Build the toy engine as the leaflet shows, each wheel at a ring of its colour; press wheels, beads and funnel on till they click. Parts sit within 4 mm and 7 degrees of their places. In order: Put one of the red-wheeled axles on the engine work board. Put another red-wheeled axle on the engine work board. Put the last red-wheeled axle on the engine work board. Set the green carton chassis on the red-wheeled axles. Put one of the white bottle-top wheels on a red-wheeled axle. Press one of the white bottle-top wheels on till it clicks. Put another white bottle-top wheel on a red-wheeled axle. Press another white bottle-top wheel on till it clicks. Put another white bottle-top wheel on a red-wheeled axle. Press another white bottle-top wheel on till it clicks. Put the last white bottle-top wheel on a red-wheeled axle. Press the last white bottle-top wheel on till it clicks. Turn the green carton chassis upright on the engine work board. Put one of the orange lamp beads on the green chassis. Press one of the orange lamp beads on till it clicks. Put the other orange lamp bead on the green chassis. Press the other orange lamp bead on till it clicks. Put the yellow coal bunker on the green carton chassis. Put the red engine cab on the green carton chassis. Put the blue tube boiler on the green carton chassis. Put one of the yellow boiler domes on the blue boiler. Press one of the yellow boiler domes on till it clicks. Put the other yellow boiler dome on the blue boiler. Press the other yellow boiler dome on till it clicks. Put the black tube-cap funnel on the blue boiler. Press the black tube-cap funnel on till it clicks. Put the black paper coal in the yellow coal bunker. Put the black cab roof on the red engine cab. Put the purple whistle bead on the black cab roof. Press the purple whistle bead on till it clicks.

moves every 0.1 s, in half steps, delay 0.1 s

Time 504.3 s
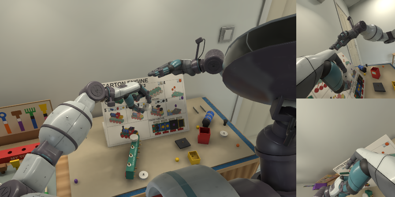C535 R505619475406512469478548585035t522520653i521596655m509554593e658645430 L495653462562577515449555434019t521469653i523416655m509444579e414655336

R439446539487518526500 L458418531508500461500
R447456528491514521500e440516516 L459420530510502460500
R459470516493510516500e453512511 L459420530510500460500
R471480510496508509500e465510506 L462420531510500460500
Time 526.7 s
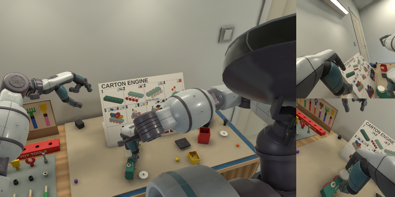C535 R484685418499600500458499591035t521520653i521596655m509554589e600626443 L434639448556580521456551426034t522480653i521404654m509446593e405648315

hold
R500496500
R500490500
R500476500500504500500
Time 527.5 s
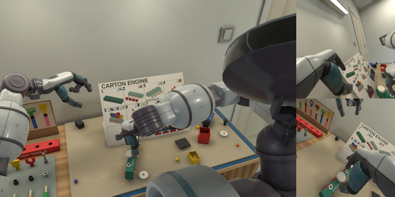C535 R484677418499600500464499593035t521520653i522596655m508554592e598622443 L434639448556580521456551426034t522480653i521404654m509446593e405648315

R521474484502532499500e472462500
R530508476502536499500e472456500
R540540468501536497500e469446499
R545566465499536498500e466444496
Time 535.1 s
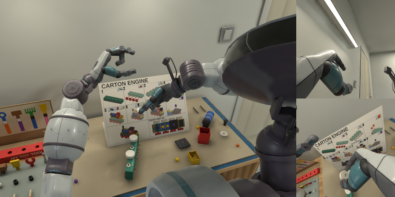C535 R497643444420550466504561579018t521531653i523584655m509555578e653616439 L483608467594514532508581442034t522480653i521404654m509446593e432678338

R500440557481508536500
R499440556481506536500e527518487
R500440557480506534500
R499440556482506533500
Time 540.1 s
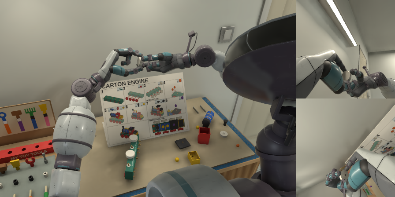C535 R496609472406484470469575558020t522529653i522585655m509555578e659628434 L490610471595514529506581442018t522470653i523417655m509446582e436679343

Rt500499500i500501500 Lm500499498
Rt500497500i500503500
Rt500493500i499506500m500499504
Rt500492500i499508500m500500507 Lm500498499
Rm500500507
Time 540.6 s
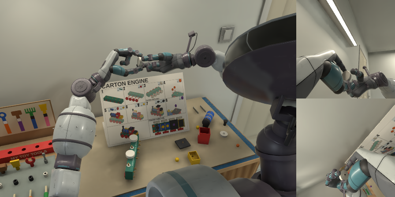C535 R496609472406484470469575558025t522526653i522589655m509555579e659628434 L490610471595514529506581442018t522470653i523417655m509445580e436679343

Rt500497500m500500508
Rm500500507
Rm500499506
hold
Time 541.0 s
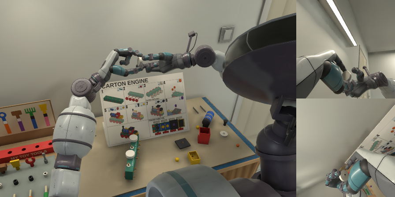C535 R496609472406484470469575558033t521521653i521595655m509555589e659628434 L490610471595514529506581442019t522470653i523417655m509444579e436679343

L499500498
R508502502 L494502494499500503500
R519504505 L488506491498502505500
R531512503503498498500 L485520481499504514500
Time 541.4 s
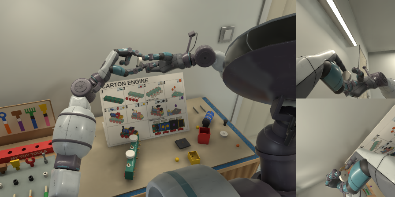C535 R497610473406484470469575558033t521520653i521595655m509554592e660629434 L489610470594515529505581442019t522470653i523417655m509444579e435678342

R541520500508496493500 L487534473499506523500
R545532490514494488500 L492546465498508533500e455468473
R545540479520492482500 L495554464498510538500e452462472
R546550472524488477500 L497556463498512540500e455460473
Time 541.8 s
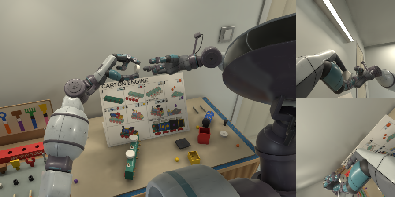C535 R506616471406493466472573562033t521520653i521595655m509554592e668629430 L487619464591533525487580441019t522470653i523417655m509444579e427673337

R544552468525486475500 L499558462497512539500e460462474
R543554466526486474500 L499558462497512539500e463462475
R543554466526488474500 L500558463498510540500
R543554466526488474500e531480485 L500556463498510540500
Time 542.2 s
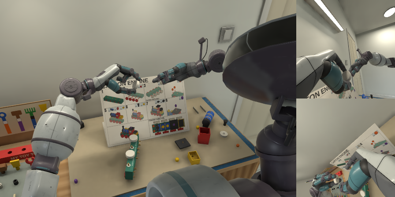C535 R514626465410514459478566571033t521520653i521595655m509554592e674626427 L486631456582554518464573442019t522470653i523417655m509444579e421668332

R544556464526486474500e531480485 L500560463498510540500
R541554463526486474500 L500560463497512539500
R541554463526486474500 L502558462497512539500
R542554465526486474500 L502560462498510540500
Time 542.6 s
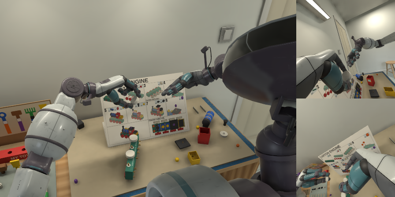C535 R523639458418538457483555582033t521520653i521595655m509554592e681623424 L486644448564576512441559445019t522470653i523417655m509444579e415661328

R542556465525486475500 L503560461498510540500
R539552467523488476500 L504558463497510539500e480468489
R533546470521490476500 L503560464497510539500
R525534475517492481500 L502562462497510539500
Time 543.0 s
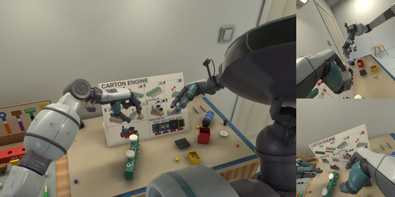C535 R533651450431560459484543589033t521520653i521595655m509554592e686622420 L485658440541591506423538449019t522470653i523417655m509444579e411655325

R516524484512494489500 L503562461497510539500
R508512493 L504562463497510539500
R503504498 L505560468498510533500
R500500500 L502552476498508524500
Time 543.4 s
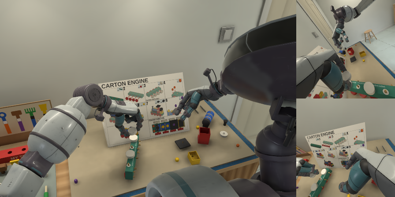C535 R537657447439570462484535592033t521520653i521595655m509554592e687621419 L484673431511599502411511455019t522470653i523417655m509444579e408651323

L501540486498504517500
L501524493
L501512497
hold
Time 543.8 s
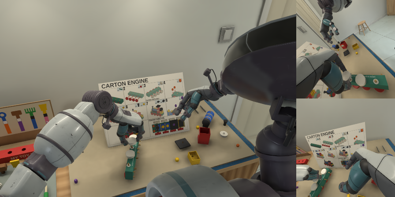C535 R537657447439570462484536592033t521520653i521595655m509554592e687621419 L484680428501600502409502458019t522470653i523417655m509444579e408652323

hold
hold
L499502503
L498504505
L500510504
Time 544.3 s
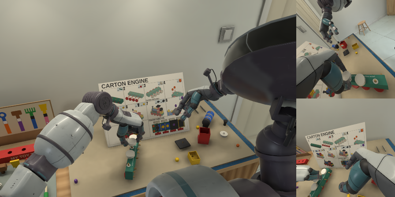C535 R537657447439569462484536592033t521520653i521595655m509554592e687621419 L484681428501600501410502457019t522470653i523417655m509444579e408652323

L501512502
hold
L500502500
L500504500
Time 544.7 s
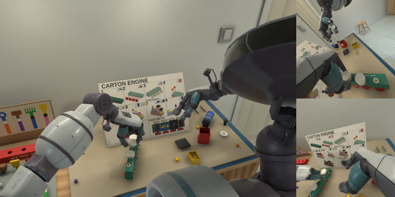C535 R537657447439569462484536592033t521520653i521595655m509554592e687621419 L484683429501600501409502457019t522470653i523417655m509444579e409653323

L500510500
L500512500
L500510500
L500508500
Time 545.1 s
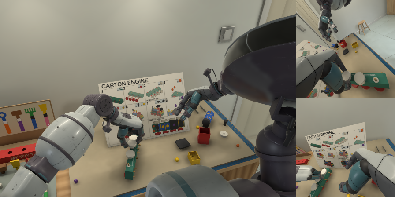C535 R537657447439569462484536592033t521520653i521595655m509554592e687621419 L484685429501600501409502458019t522470653i523417655m509444579e409654323

L500508500
L500510500
L500510500
hold
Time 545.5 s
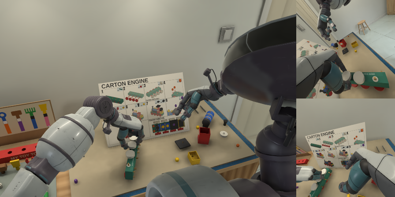C535 R537657447439569462484536592033t521520653i521595655m509554592e687621419 L484687429501600501409502458019t522470653i523417655m509444579e409654322

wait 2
Lt500496499i500504499
Lt501500500i500501500
Lt500501500i500499500
hold
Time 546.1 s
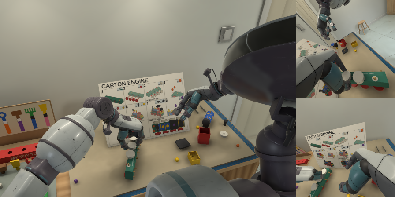C535 R537657447439569462484536592033t521520653i521595655m509554592e687621419 L484687429501600501409502458021t522471653i523416655m509444579e409654322

Lt500501500i500499500
Lt500501500i500499500
Lt500503500i500497500
Lt500502500
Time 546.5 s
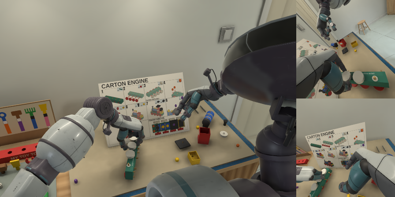C535 R537657447439569462484536592033t521520653i521595655m509554592e687621419 L484687429501600501409502458023t522472653i523414655m509444579e409654322

Lt500501500m500501503
Lt500499500i500499500m500501507
L500498500m500500507
L500492500m499500507
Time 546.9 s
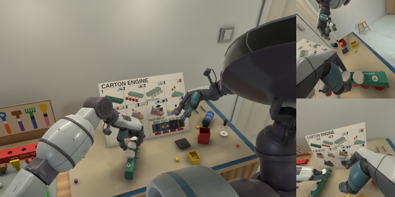C535 R537657447439569462484536592033t521520653i521595655m509554592e687621419 L484687429501600501409502458024t522473653i523412655m509445585e409654322

L499488498i500499500m499500507e497488502
L500486496m500501506
L500480496m500500503
L501474497m500500502
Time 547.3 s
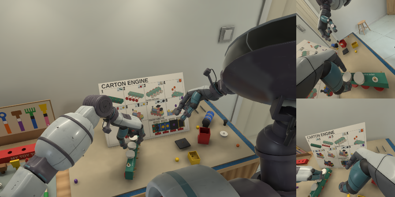C535 R537657447439569462484536592033t521520653i521595655m509554592e687621419 L484685428501600501409502458024t522473653i523411655m509445591e409653322

L500474500m500500501
hold
hold
hold
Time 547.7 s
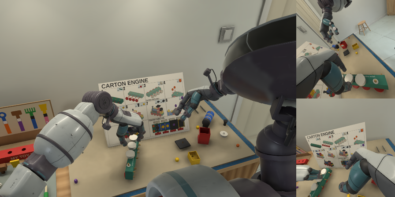C535 R537657447439569462484536592033t521520653i521595655m509554592e687621419 L484681428501600501410502457024t522473653i523411655m509445592e408651323

Lt500497500i500504500
Lt500495500i500505500
Li500505500
Lt499496500i500505500
Lt499497500i500505500
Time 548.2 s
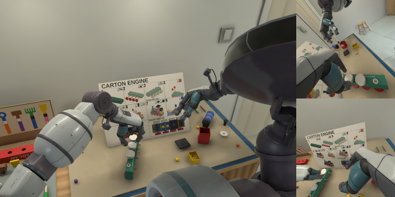C535 R537657447439569462484536592033t521520653i521595655m509554592e687621419 L484681428501600501409502457017t522468653i523415655m509445592e408651323

Lt500497500i501505500
Lt500496500i501505500
Lt500496500i501505500
Lt500496500i500505500
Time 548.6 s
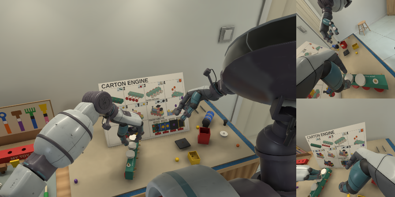C535 R537657447439569462484536592033t521520653i521595655m509554592e687621419 L484681428501600501409502457012t521465653i524421655m509445592e408651323

Lt500496500i500505500
Lt500496500i500505500
Lt500496500i501505500
Lt500496500i501505500
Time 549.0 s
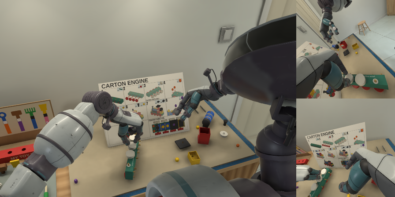C535 R537657447439569462484536592033t521520653i521595655m509554592e687621419 L484681428501600501409502457003t522460653i524427655m509445592e408651323

Lt500496500i501505500
Lt500496500i501505500
Lt499496500i500504500
Lt500496500
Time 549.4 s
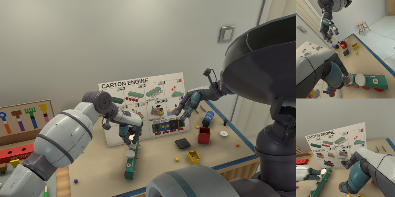C535 R537657447439569462484536592033t521520653i521595655m509554592e687621419 L484681428501600501409502457000t522456653i525432655m509445592e408651323

Lt500495500
Lt500495500
Lt500497499i501504499
Lt500496499i501505499m500500497
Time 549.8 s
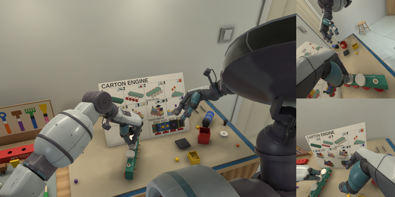C535 R537657447439569462484536592033t521520653i521595655m509554592e687621419 L484681428501600501409502457000t521452654i525434655m509445592e408651323

L500502500t500498499i500504499
L500504500t500496499i500504499m500500496
Lm500500497
L500504500m500500497
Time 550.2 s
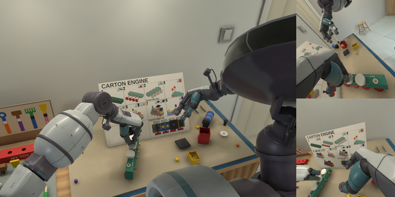C535 R537657447439569462484536592033t521520653i521595655m509554592e687621419 L484681428501600501410502457000t521451653i525435655m509445588e408652323

L500510500
L500514500
L500514500
L500520500t501489496i502512496
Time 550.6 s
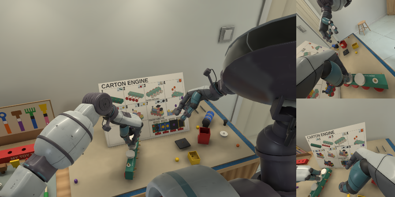C535 R537657447439569462484536592033t521520653i521595655m509554592e687621419 L484682428501600502410502457000t521451653i525435655m509445587e408652322

L500528500t503481493i504520492m500500499
L500532500t503478491i504523490m500500497
L500532500t503477490i503524489m500500496
R499502503499500498500 L500534500t502476490i499524489m500500496
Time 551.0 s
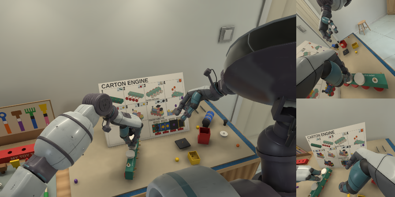C535 R537657446439569462484536592033t521520653i521595655m509554592e687621419 L484683428501600502410502457000t522450653i530437655m509445585e408652322

L499534503m500500496
L499528503
L499518503t504484495i502515494m500499498
L498506501t503487496i501513495m500499500
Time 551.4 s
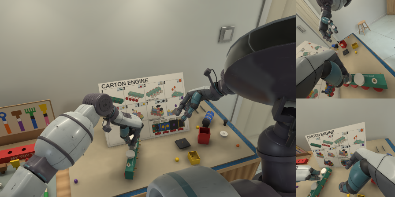C535 R537657446439570462484536592033t521520653i521595655m509554592e687621419 L484683428501600502410502457000t519450652i527438654m509445580e409652322

L498494501t503486496m500500502
L500490500i501514494
L500490500t504487496i502511496
Lt505484494i503516494m500500502
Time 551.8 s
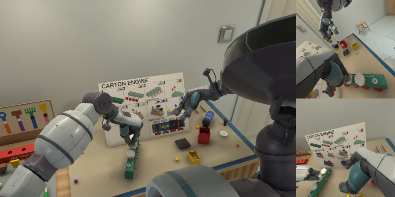C535 R537657447439570462484536592033t521520653i521595655m509554592e687621419 L484681428501600501409502458000t519450653i525437655m509445582e408652323

L500500500t506475490i505525489m500500499
Lt505479492i504521491m500500498
Lt504492498i501508497m500500499
Lt504487496i502513495m500500502
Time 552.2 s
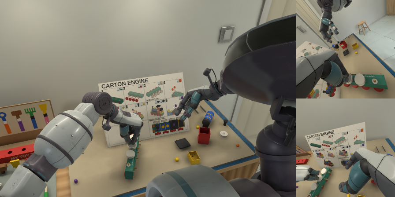C535 R537657447439570462484536592033t521520653i521595655m509554592e687621419 L484681428501600501410502457000t518449652i525437655m509445581e408652323

Lt506476490i505524489m500500501
Lt505480492i504520492m500499498
Lt504491495i502509496m500500499
Lt503512500i499488501m500501506
Lt503526501i498474502m500499509
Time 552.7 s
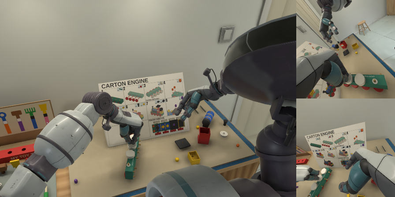C535 R537657447439570462484536592033t521520653i521595655m509554592e687621419 L484681428501600501409502457000t518450652i525437655m509445581e408652323

Lt502525501i498472501m500500508
Li498482500m500500507
Lt500506500m500500502
Lm500501502
